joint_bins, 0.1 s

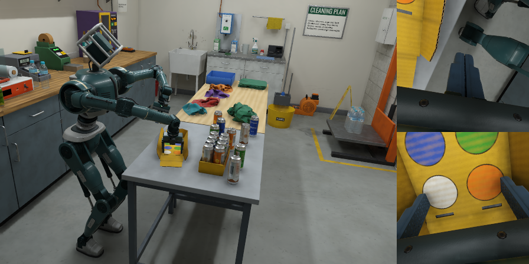R joints 92 8 -117 66 -66 61 -59, 521 -2 836, -6 19 -98, 95 32 0, 96. L joints 103 68 -113 125 -74 71 -17, 325 213 916, -16 -28 -95, -92 -31 25, 0. Torso joints 374. Base. Camera 1101 -1555 1659, -25 89 -39, 95 29 7

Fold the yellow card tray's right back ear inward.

128 128 128 129 128 128 128 223 122 126 125 127 117 120 129 12 128 128 128 128
